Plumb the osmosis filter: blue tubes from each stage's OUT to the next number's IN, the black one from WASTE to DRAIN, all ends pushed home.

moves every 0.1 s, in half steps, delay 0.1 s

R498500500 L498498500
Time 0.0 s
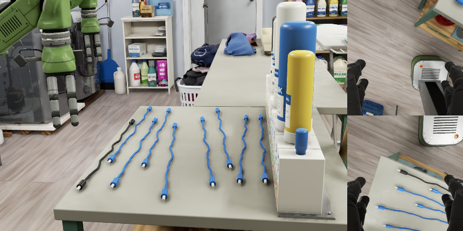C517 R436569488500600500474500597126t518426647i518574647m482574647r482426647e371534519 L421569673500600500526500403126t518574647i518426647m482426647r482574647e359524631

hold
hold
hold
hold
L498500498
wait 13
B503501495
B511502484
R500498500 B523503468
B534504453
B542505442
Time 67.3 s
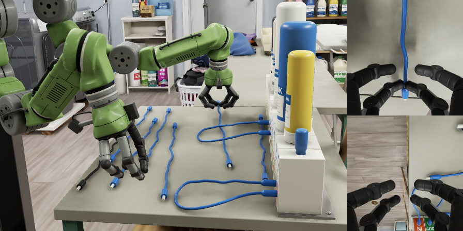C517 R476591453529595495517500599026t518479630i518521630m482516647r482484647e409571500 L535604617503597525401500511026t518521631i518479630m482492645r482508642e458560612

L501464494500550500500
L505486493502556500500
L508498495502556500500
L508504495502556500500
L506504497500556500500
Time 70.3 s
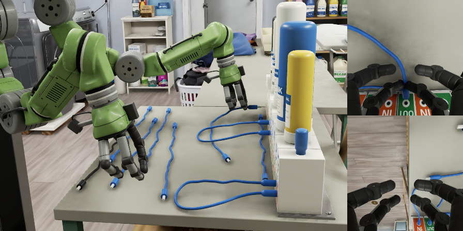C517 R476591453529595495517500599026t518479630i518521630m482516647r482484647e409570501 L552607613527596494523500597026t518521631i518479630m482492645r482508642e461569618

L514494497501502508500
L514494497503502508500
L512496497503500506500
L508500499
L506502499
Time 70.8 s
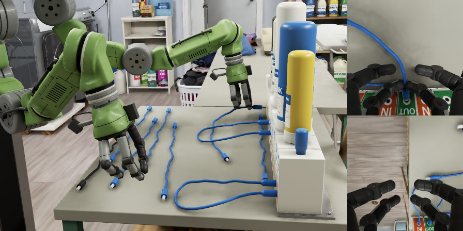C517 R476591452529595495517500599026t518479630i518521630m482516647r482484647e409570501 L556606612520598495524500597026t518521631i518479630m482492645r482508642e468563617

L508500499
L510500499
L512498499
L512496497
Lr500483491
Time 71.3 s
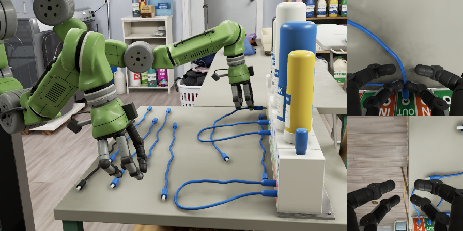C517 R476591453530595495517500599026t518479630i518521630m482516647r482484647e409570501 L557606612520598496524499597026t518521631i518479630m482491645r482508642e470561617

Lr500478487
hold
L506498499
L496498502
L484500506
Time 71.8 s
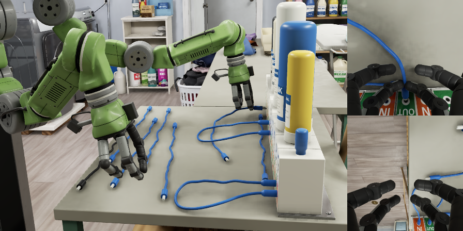C517 R476591453529595495517500599026t518479630i518521630m482516647r482484647e409570501 L557607612520598496524499597026t518521631i518479630m482491645r482507642e470561617

L477500506500500500500
L475502509
L482498506
hold
hold
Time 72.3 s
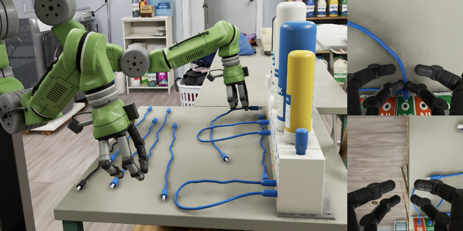C517 R476591452529595495517500599026t518479630i518521630m482516647r482484647e409570501 L553607613520598496524499597026t518521631i518479630m482491645r482507642e466565617

hold
L496500500
L494500501
hold
hold
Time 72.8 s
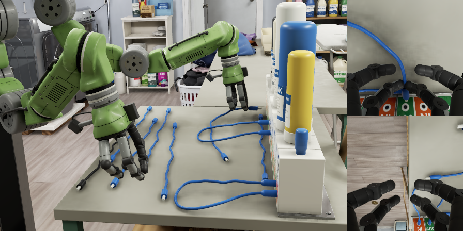C517 R476591453529595495517500599026t518479630i518521630m482516647r482484647e409570501 L553607613520598496524499597026t518521631i518479630m482491645r482507642e465565617

hold
hold
L502496500
L508492497500502500500
L512490497
L514490497500502500500
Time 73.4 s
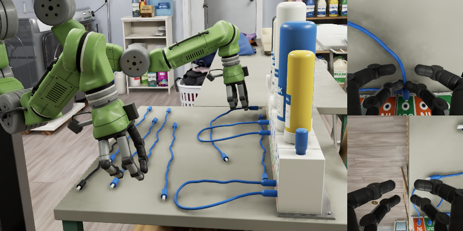C517 R476591453529595495517500599026t518479630i518521630m482516647r482484647e409570501 L553607613520598496524500597026t518521631i518479630m482491645r482507642e466564617

L510496497
L508500497
L508502499
L508500499
L508500499
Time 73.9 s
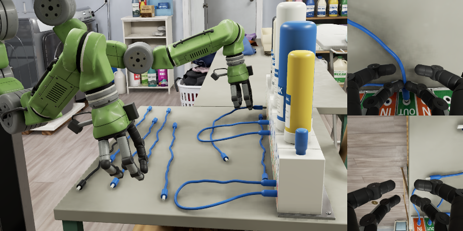C517 R476591453529595495517500599026t518479630i518521630m482516647r482484647e409570501 L557606612519598495525500597026t518521631i518479630m482491645r482507642e469561617

L510498499
hold
hold
hold
L512498497
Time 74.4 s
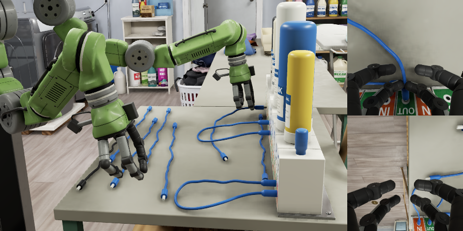C517 R476591453529595495517500599026t518479630i518521630m482516647r482484647e409570501 L558606612519598496525499597026t518521631i518479630m482491645r482507642e470560617

L519496494
L523496494
L529492493
L533490491
L537490490
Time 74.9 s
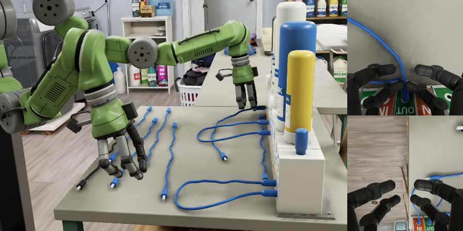C517 R475591453530595495517500599026t518479630i518521630m482516647r482484647e409570501 L560607612518598496525499597026t518521631i518479630m482491645r482507642e474557616

hold
hold
L521496494
L514496495
L508496495
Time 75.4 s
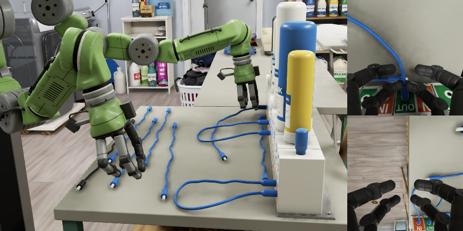C517 R475590453530595495517500599026t518479630i518521630m482516647r482484647e409570501 L561606611518598496526499597026t518521631i518479630m482490644r482507641e475555616

L502496496
hold
L506496495
L506496495
hold
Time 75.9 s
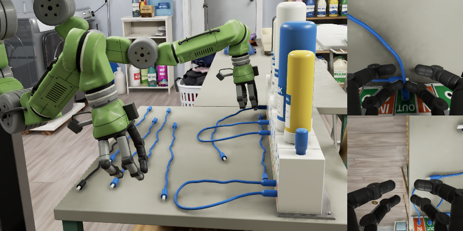C517 R476591452529595495517500599026t518479630i518521630m482516647r482484647e409570501 L561606611519598496525499597026t518521631i518479630m482491644r482507641e473558616

hold
Lm500501500r500499499
Lm500493502r500516501
Lr500515500
Lr500515500
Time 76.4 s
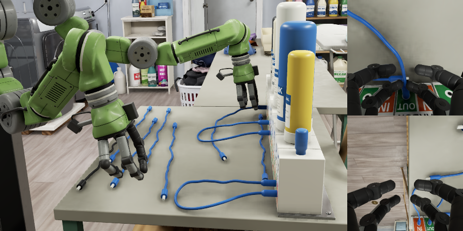C517 R476591452529595495517500599026t518479630i518521630m482516647r482484647e409570501 L561606611520598495525499597026t518521631i518479630m482488645r482513642e473558616

Lr500504502
Lr500497504
Lr500494504
hold
Lr500497501
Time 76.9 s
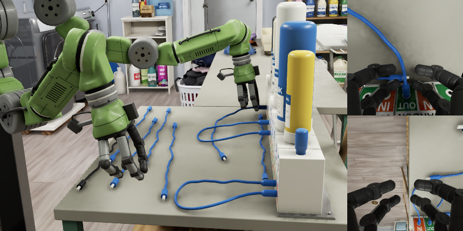C517 R476591453529595495517500599026t518479630i518521630m482516647r482484647e409570501 L562606611520598495525499597026t518521631i518479630m482484646r482518645e473557616

hold
Lr500499501
hold
L496496502500502500500
L492486503500504500500
L486474503500508500500
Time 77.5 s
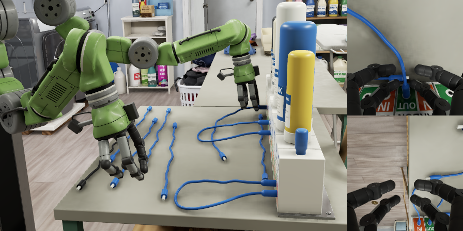C517 R476591453529595495517500599026t518479630i518521630m482516647r482484647e409570501 L562606611519598495526499597026t518521631i518479630m482484646r482516647e473557616

L474454497500520500500
L462440484500530500500
L455454450500536498500
L453480416498538498500
L456498400498538500500
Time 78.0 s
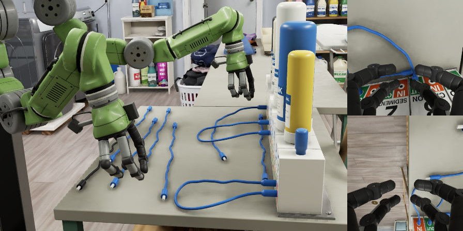C517 R476591453529595495517500599026t518479630i518521630m482516647r482484647e409570501 L554595606520598491545499589026t518521631i518479630m482484646r482516647e469558615

L459502396498536500500
L459502396498536498500
L459504396498536498500
L459504398496536500500
L459502398496536500500
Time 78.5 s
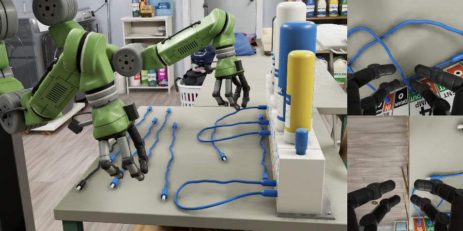C517 R476591452529595495517500599026t518479630i518521630m482516647r482484647e409570501 L543596578517597484572499569026t518521631i518479630m482484646r482516647e462561605

Re502498500 L461502397496536498500e494508458
L461504397496536498500
L461504397498536500500
L462502399496536500500
L464502405496532498500
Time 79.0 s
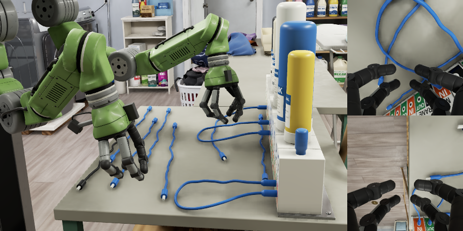C517 R476591452529595495517500599026t518479630i518521630m482516647r482484647e409570501 L533597549510597477591500541026t518521631i518479630m482484646r482516647e460562593

L469502417496528498500
L478500442496520500500
L487498467498512500500
L493498487
hold
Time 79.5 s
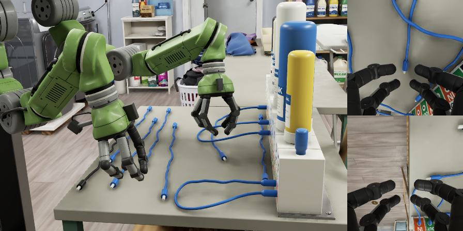C517 R476591452529595495517500599026t518479630i518521630m482516647r482484647e409570501 L526598529505596473598500519026t518521631i518479630m482484646r482516647e460559585

hold
L498498502500502500500
hold
hold
L499508508
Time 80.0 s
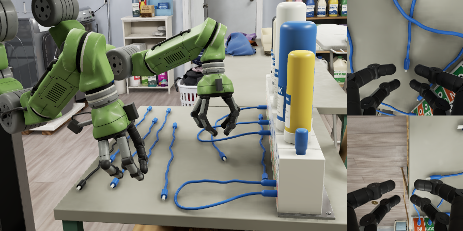C517 R476591452529595495517500599026t518479630i518521630m482516647r482484647e409570501 L526598529505596473598500518026t518521631i518479630m482484646r482516647e460559584

L500520516498504500500
L502540524498506500500
L503554528500508498500
L502552522
L499544510
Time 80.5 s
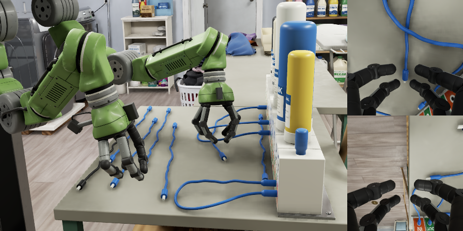C517 R476591452529595495517500599026t518479630i518521630m482516647r482484647e409570501 L527606533504596473599500514026t518521631i518479630m482484646r482516647e459564587

L498530502500500500500
L498520500
L498508502
Lr500501500
Lr500502500
